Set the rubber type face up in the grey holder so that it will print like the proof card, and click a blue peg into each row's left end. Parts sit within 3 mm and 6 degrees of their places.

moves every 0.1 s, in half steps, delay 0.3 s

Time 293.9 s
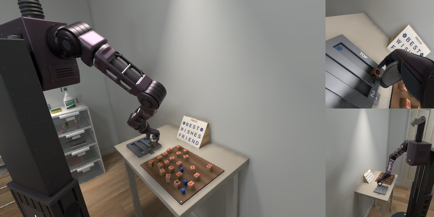C518 R473619452500600501581499559015t513520604i513558605m505537555r492535548l482535543e485535392

R497476430500478500500m500500502r500500502l500500501e531458450
R495484406500470500500l500500502
R493492396500466500500r499500502
R495500390500466500500m500501501
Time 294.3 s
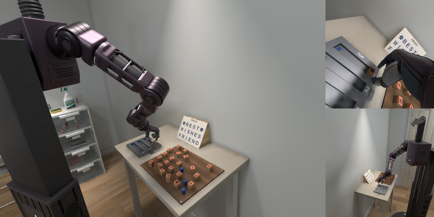C518 R473612447500600500577500564016t513519605i513560605m505536560r492534553l482533548e490529386

R494512393500468500500m500501501r500500501l500500501
R494518397500468500500
R495516420500474500500
R497512446498482501500
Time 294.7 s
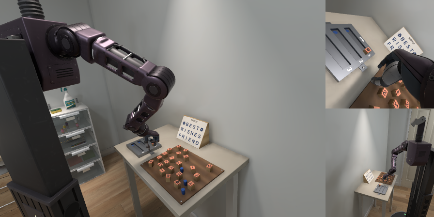C518 R472611425500600501560500580017t513519605i513560605m505536562r491534555l482533549e493519372

R498506476
R499502494
hold
hold
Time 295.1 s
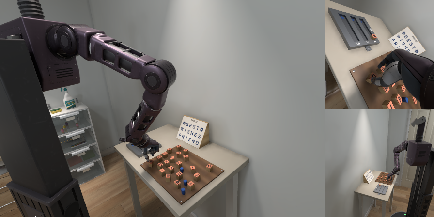C518 R471614410500600500546500589017t513519605i513560605m505537562r492534556l482533550e493516367

hold
hold
R499500503
R500500504
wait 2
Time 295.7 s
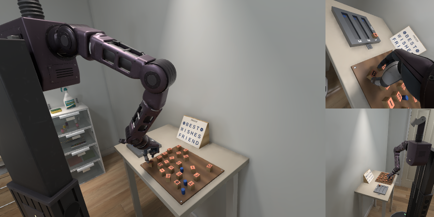C518 R471614410500600500546500589017t513519605i513560605m505537562r492534556l482533550e493516367

hold
R497510502
R497520502501500497500t500506500i500497501e494516510
R498522501
R499516503t500506500i500495500
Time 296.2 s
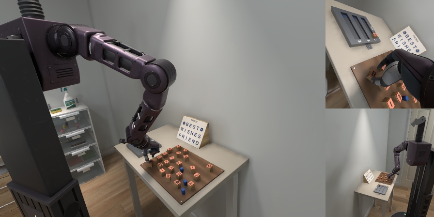C518 R471615410500600500546500589017t513519605i513560605m505537562r492534556l482533550e493517367

R498512501t500505500i500493500
R498506501t500501500i500495500
R500504500t500505498i501495498
Rt501510497i502491497m500500498r500500498l500501498
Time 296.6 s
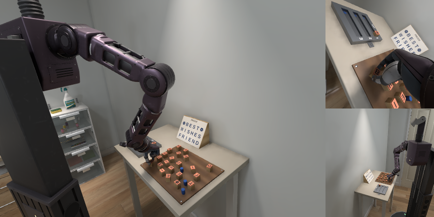C518 R471619410501600500546499589009t513524605i513556606m505537562r492534556l482533550e492520369

R498502501t501514495i502488496m500500497l501500498
R498498501t501513496r500500497l501500498
R498486501m500500497l501500498
R498472504500498500500r500500498
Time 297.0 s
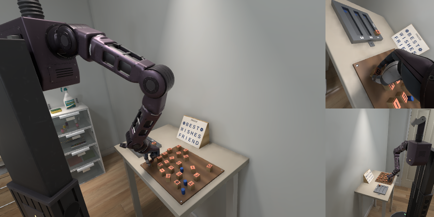C518 R471620410501600500546499589008t513525604i513555605m505537560r492534554l482533548e492520369

R499460510500486500500m500500497r500500498l500500498
R498454520500472500500
R497464532498452501500m500500497r500500498l500500498
R497482543498434501500
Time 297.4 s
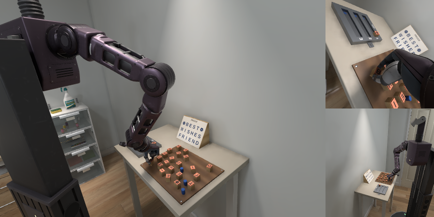C518 R471615411501600500542499591008t513525604i513555605m505537557r492534552l483533546e494516368

R497494548500426500500m500500498r500500498l500501498
R497496548500424500500
R497498548500426500500
R496498549500426500500m500501499r499501499l500501499
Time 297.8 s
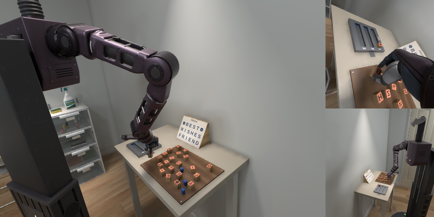C518 R471610418500600500501500600008t513525604i513555605m505537554r492533549l482533544e497510370

R495500547500424500500
R495500547498426501500e502516540
R495498547498426501500
R493498548498424501500r500501499
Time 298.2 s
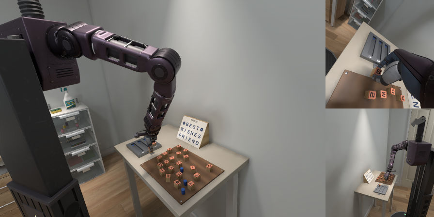C518 R471610427501600501455500589008t513525604i513555605m505537553r492534548l482534543e499510376

R494498545498426501500
R495498547500424500500
R494500545500424500500
R495500547497424499500
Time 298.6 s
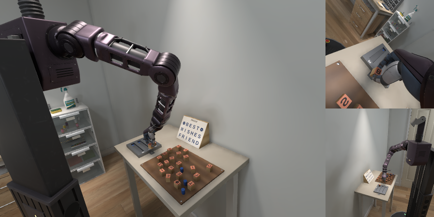C518 R470610436500600500416500554008t513525604i513555605m505538553r491535547l482535543e498515387

R495498547497426499500
R495500544499426498500
R495506544500426500500
R496510541500428500500
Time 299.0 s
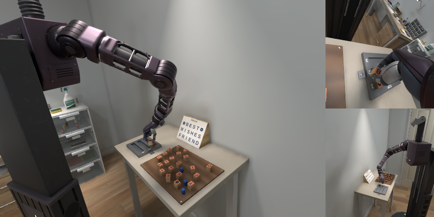C518 R470610446500600500400500502008t513525604i513555605m505538553r491535547l482535543e495521404

R495512535499442498500
R495510524499460498500e470506556
R497506511499480498500e484500532
R499500503
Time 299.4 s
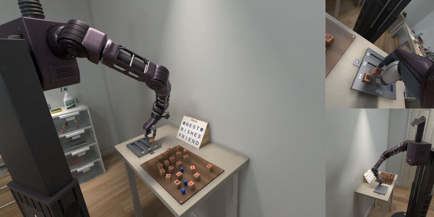C518 R469612456500600500414500449008t513525604i513555605m505538553r491535547l482535543e487525421

hold
hold
hold
hold
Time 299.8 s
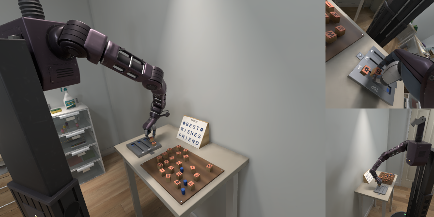C518 R469612457500600500419500441008t513525604i513555605m505538553r491535547l482535543e485524425

R496500498
R495500496
Rt502512497r500501500
hold
hold
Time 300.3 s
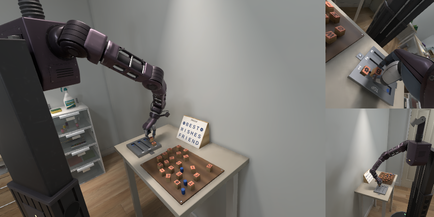C518 R469612457500600500419500441008t513525604i513555605m505538553r491535547l482535543e485524425

R502500499499502503500
R504502500500504504500
R502512499e493502511
R499522498500502500500
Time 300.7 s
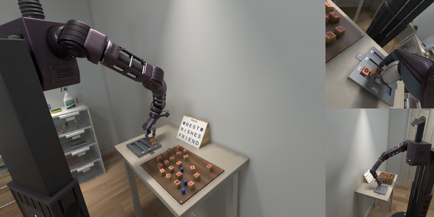C518 R469612457500600500419500442008t513525604i513555605m505538553r492536547l482535543e485525425

R497526502
R498524501
R499518498
R501510495
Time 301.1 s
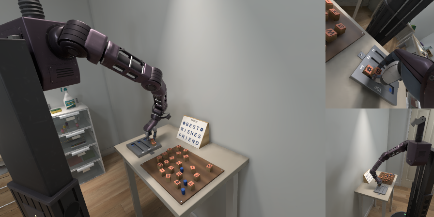C518 R470617457499600500418499443008t513525605i513555605m505538553r492536547l482535543e482526427

hold
R498500497
hold
hold
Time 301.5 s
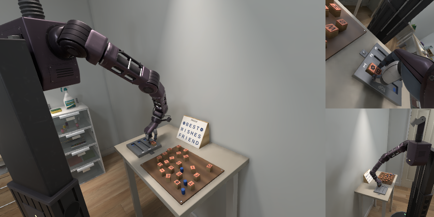C518 R470619456499600500418499443008t513525605i513555605m505538553r492536547l482535543e480528428

hold
Rt501509498i501491498
Rt500503499i500497499
Rt500499500i500501500
Rt500497500i500503500
Rt500496500i500505500
hold
Rt500497500i500502500m500499503r500500501l500500501
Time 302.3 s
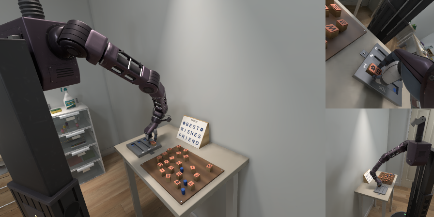C518 R470619456499600500418499443011t513523605i513556605m505538553r492536547l482535543e481528427

Rm500500505r500497503l500499503
R498496501m500500505r500498505l501498505
R498486501502500499500m500500505r500499503
R500474496m500499504r500500502l500500503
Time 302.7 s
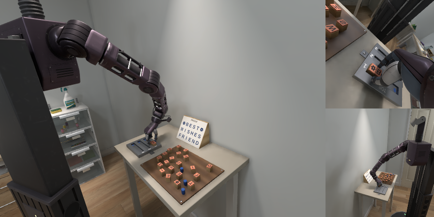C518 R470619456499600500418499443016t513519605i513560605m505537555r492536548l482535543e481528427

R508468477m500499503r500500502l500500502
R518468455m500500502
R531476422499500498500r500500502l500500501
R544482396r500500502l500500501
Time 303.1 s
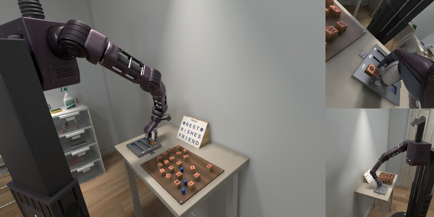C518 R470616456499600501418500443017t513519605i513560605m505537561r492534552l482533548e485525424

R550490382
R550496382500498500500
R551500383
R551500383
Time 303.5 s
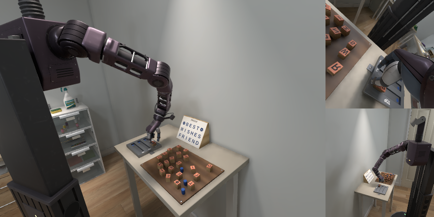C518 R478611438500600501418500443017t513519605i513560605m505537562r492534555l482533549e496518408

R552500381
R549502384498498501500
R551510383
R549516389
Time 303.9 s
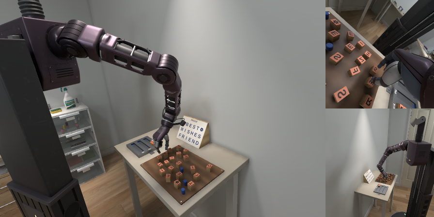C518 R489611414500600501418501442017t513519605i513560605m505537562r492534555l482533550e500512391

R539514411
R527510438
R512506472
hold
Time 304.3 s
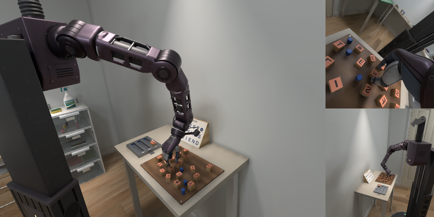C518 R499614390499600500419500442017t513519605i513560605m505537562r492534555l482533550e500511382

hold
hold
hold
hold
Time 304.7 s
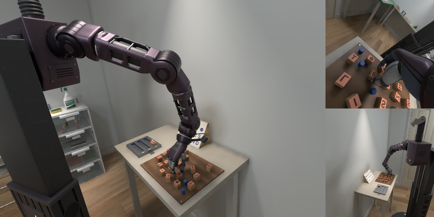C518 R502615384500600500419500442017t513519605i513560605m505537562r492534555l482533550e500511381

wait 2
R498508501
R498518501t500506500i500495500
R498520501
R498516501t500506500i500495500
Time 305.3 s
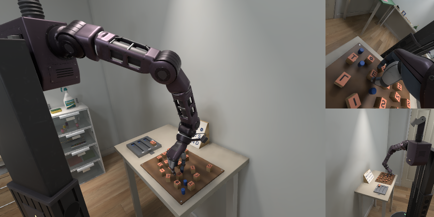C518 R502616384500600500419500442017t513519605i513560605m505537562r492534555l482533550e499512381

R498512501t500505500i500495500
R498506501t500503499i500496499
R498504501t501507497i501492497m500500499r500500499l500500499
Rt501512496i502488496m500500497r500500497l501500498
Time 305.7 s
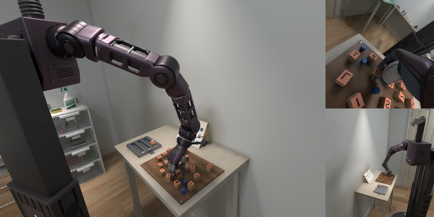C518 R502619384500600500419500442010t513524605i513556606m505537562r492534555l482533550e498516383

hold
R498498501m500500497r500500498l501500498
R497488499m500500497r500500498l500500498
R497478499r500500498
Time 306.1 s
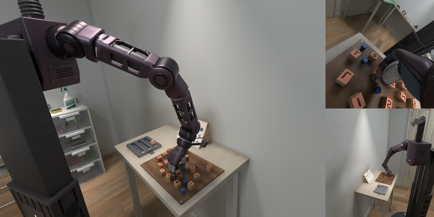C518 R502620384500600500419500442008t513524604i513554605m505537560r492534553l482533548e498516383

R498468501m500500497r500500498l500500498
R497462506
R488466523m500500498r500500498l500501498
R477474548m500500498r500501498
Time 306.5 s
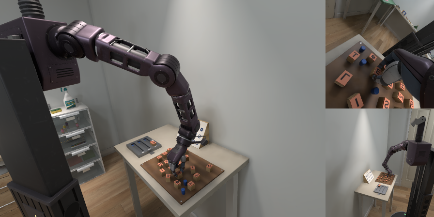C518 R502616384500600500419500442008t513524604i513554605m506537556r492533551l482533546e499512381

R460484583e506496531
R446488611
R440494624
R439498627m500501499r500501499l500501499
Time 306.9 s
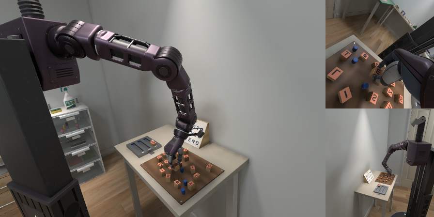C518 R496610397500600500419500442008t513524604i513554605m506537554r492534548l482534544e501508383

R440500624
R440498624
R438498625
R439500627502500499500r499501499
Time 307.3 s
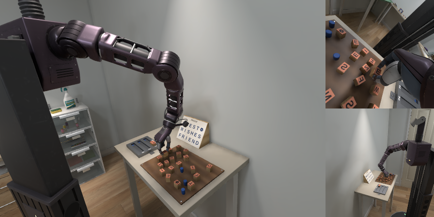C518 R486610420500600500419500442009t513524604i513554605m506538553r492535548l482535543e500514397

R439506627
R441510622
R452512597
R467510563
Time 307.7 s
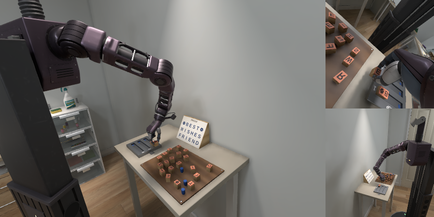C518 R474610446500600500419500442009t513524604i513554605m506538553r491536547l482535543e492520416

R484506528
hold
hold
hold
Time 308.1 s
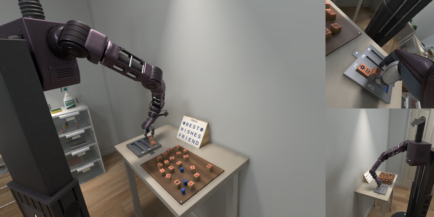C518 R467612461500600500419500442009t513524604i513554605m506538553r491536547l482535543e483525428

hold
hold
hold
hold
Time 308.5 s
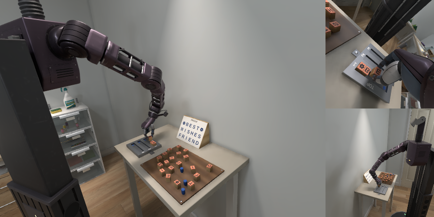C518 R467612460500600500419500442009t513524604i513554605m506538553r491536547l482535543e483525428

R499512498500502500500
R500524500501504502500
R498528501
R498526501
R501518497
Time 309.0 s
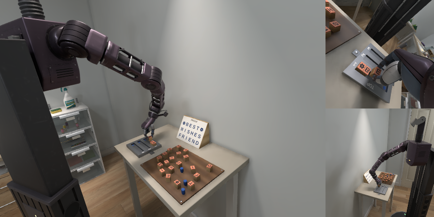C518 R467615460499600501418500443009t513524604i513554605m506538553r491536547l482535543e482526428

R501508495
hold
R499500498
hold
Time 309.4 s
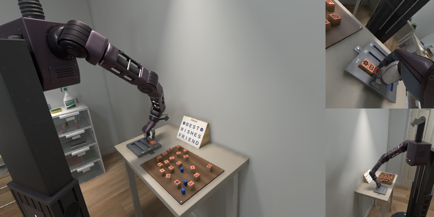C518 R467619460499600501418500443009t513524604i513554605m506538553r491536547l482535543e478529430

Rt502512497
Rt502509498i501492498
Rt500503499i500497499
Rt500499500i500501500
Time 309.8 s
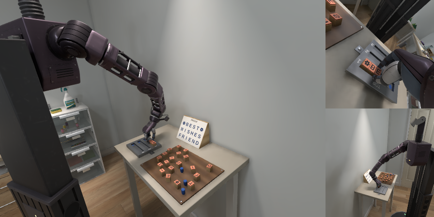C518 R467619460499600501418500443009t513524604i513555605m506538553r491536547l482535543e478529430

Rt500497500i500503500
Rt500496500i500503500
Rt500497500
Rt500498500m500499503r500500501l500500501
Ri500501500m500499506r500498505l500500503
R499498498t500499500i500501500m500498506r500499504l500499503
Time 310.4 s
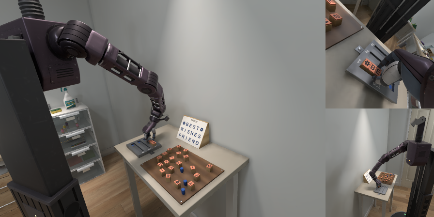C518 R467619460499600501418500443014t512521604i513558605m506538553r491536547l482535543e478529430

R497486499m500500505r500499506l501498504
R500472496m500500504l500499503
R511468480r500500503
R525470456r500500502l500500501
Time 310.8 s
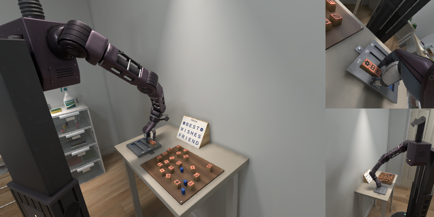C518 R467619460499600501418500443015t512520604i513559605m506536559r491534551l481534546e479528429

R544476424l501500501
R562482400499498498500
R571490386
R570496384
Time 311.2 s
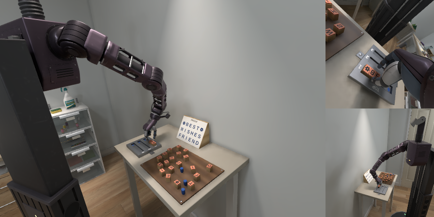C518 R473612451500600501418500443016t512519604i513559605m506536562r491534555l482533549e489523420

R570500384l500499501
R571504383e522476437
R572510385498498501500e512482445
R569514391
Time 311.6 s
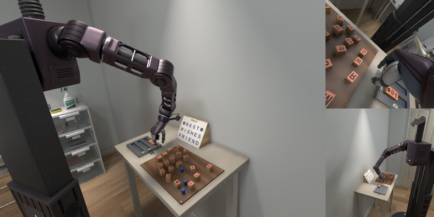C518 R486611431500600501418501442016t512519604i513559605m506536562r491534555l482533549e498517402

R553514412
R535510441
R516506472
hold
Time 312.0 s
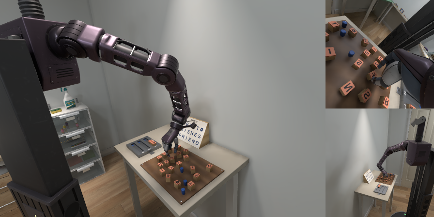C518 R501614406499600500419500442016t512519604i513559605m506536562r491534556l482532550e499515392

hold
hold
hold
hold
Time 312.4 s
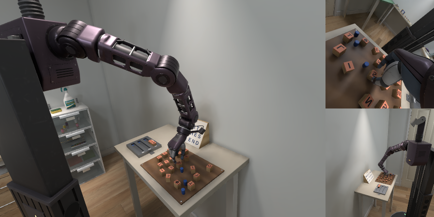C518 R504615402500600500419500442016t512519604i513559605m506536562r491534556l482532550e499515391

R497510499
R496518500499500498500t500505500i499496500
R497520502
R498516501i500495500
R498512501t500504500i500495500
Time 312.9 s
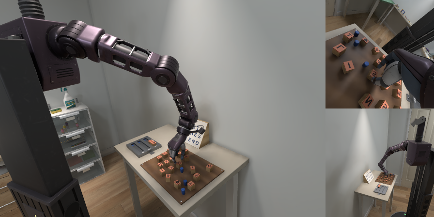C518 R504616402500600500419500441016t512519604i513559605m506536562r491534556l482532550e498517392

R498506501t500501500i500498500
R497504499t501506498i501494498m500500499r500500499l501501499
R497502499t501511497i502490497m500500497r500500497l501500498
Rt501512497i502489497l501500498
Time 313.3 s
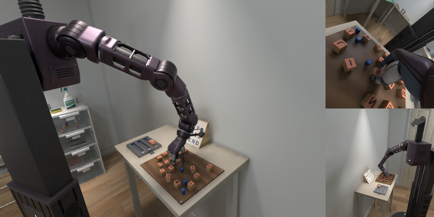C518 R504619402500600500419500442010t512523605i512555606m506536562r491534556l482532550e497520394

R498498501t501512497m500500497l501500498
R498486501i501489497m500500497r500500498l501500498
R497472502r500500498l500500498
R487458517m500500497r500500498l500500498
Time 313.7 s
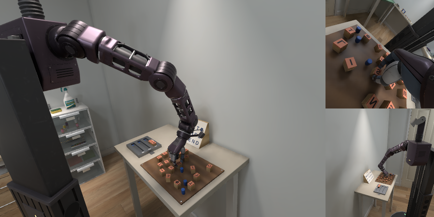C518 R503620402500600500419500442008t513525604i513554605m506536559r491534553l483533548e496520394

R473452538
R455462567m500500498r500500498l500500498
R441480589
R432494603m500501498r500501498l500501499
